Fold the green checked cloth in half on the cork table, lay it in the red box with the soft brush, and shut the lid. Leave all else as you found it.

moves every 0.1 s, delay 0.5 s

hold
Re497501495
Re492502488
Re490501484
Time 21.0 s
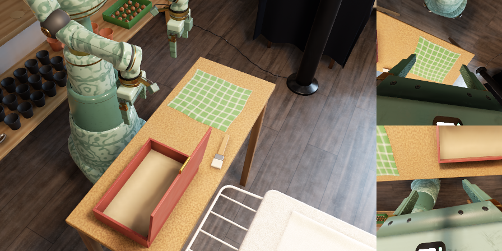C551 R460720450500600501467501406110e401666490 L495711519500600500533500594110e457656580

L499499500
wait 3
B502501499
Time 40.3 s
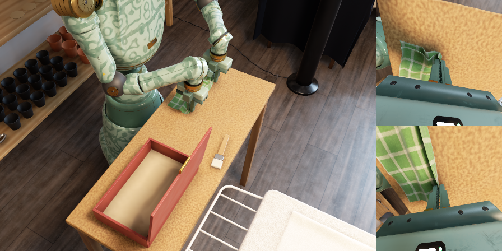C551 R506763489496600503585505448004e438724484 L531764530496600503585505447003e524714599

R507455495494500492500 L507455495495500491500
R507453490494500491500 L507453491495500491500
R507453485494500491500e513477458 L506454485495500491500e518483485
R506456477495500492500e511475457 L505457476495500492500e521477477
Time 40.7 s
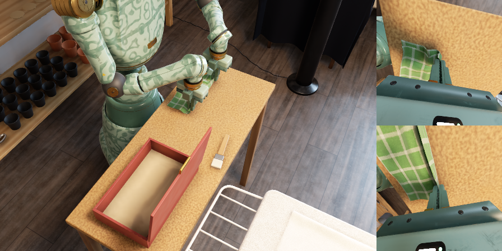C551 R507757488500600500585500448003e438724481 L532758529500600500585500448003e526713600

R504461470496500493500e505477463 L504462469495500493500e523472471
R503466464496500493500 L503467465496500493500e517473466
R502471462496499494500 L501471462497500494500e513472463
R501474462497499495500 L500474462497499495500e508474463
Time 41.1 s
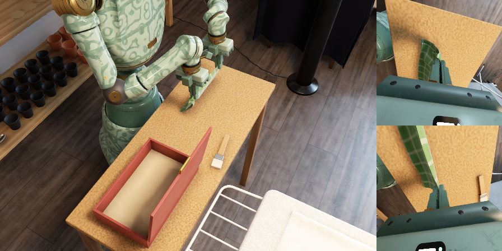C551 R510740485512599492584486448003e442719469 L534740526512599493585486449003e531708599

R501477465497500496500 L500477465497499496500
R501483473498500497500 L500483473497500497500
R500488482498500498500 L500488482498500497500
R500494492 L500494492
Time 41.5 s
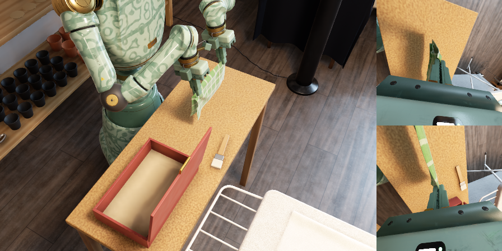C551 R511724472523596485582473450003e444710453 L536725512523596486582473450003e540697587

R500498498499500499500 L500498498
hold
hold
hold
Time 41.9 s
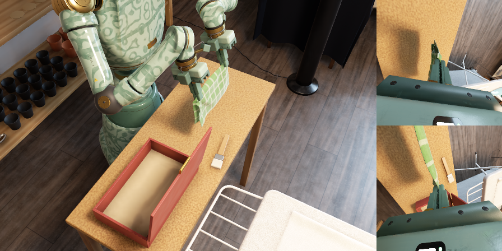C551 R512716458528594483581467451003e441705447 L536716498528594483581467452003e542688573

hold
hold
hold
B500497500
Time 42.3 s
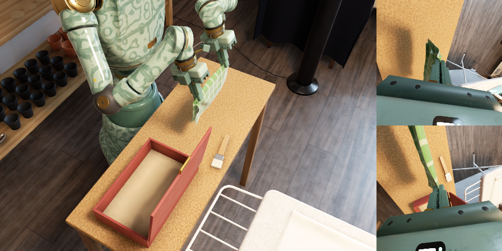C551 R512715457529594482581465452003e441705446 L536715497529594483581466452003e541687571

B500491500
B500483501
B500476502
B500470502
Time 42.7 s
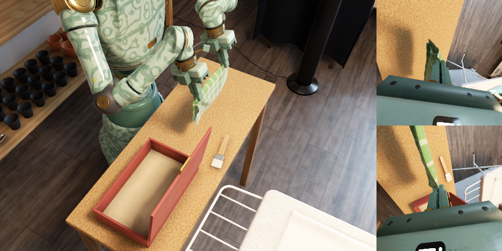C551 R512715457529594481580465452003e441705446 L536715497529594483581466452003e541687571

B500465502
B500460502
B500454502
B500450503
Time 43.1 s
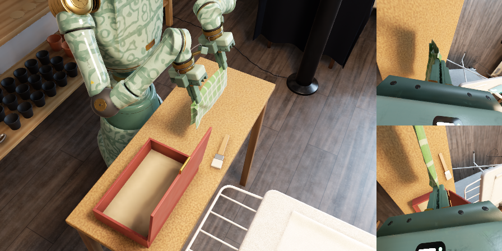C551 R510715453529594481581465452003e439705443 L534715493529594483581466452003e539688568

B500447503
B500445503
B500444503
B500444503
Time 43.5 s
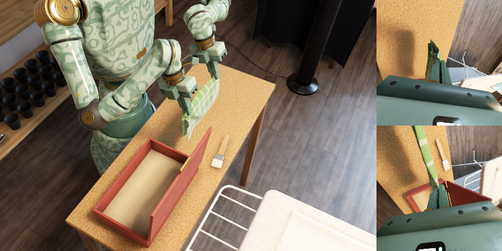C551 R501715437529594482581465453003e430705426 L525715478529594483581466453003e529688551

B500445503
B500446503
B500448503
B500451503
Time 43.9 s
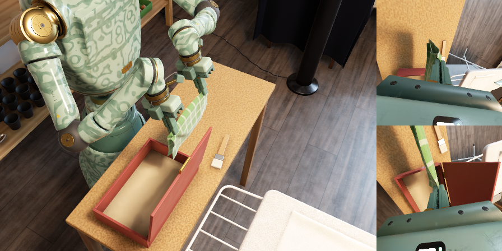C551 R490715417530594482581465453003e419705405 L513715458530594483582466453003e517688532

B500456502
B500461502
B500466502
B500472502
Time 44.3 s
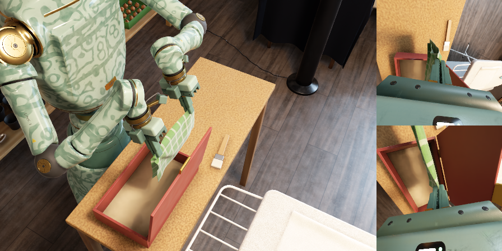C551 R480715400530594482582465454003e411705390 L503715440530594484582466454003e508687517

B500478501
R500499501 B500485501
B500493500
hold
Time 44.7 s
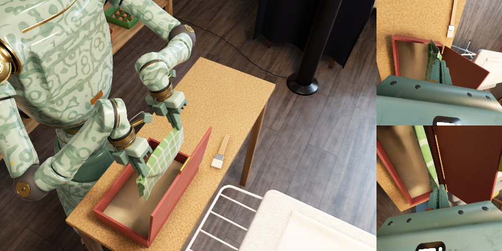C551 R471715382530594483582465455003e400705370 L494715423530594484582466455003e496687498

hold
hold
hold
hold
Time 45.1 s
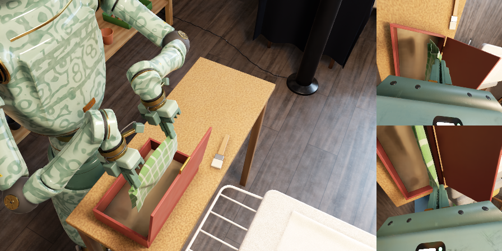C551 R468715376530594483582465455003e397705364 L490715417530594484582466455003e493687492

hold
hold
hold
hold
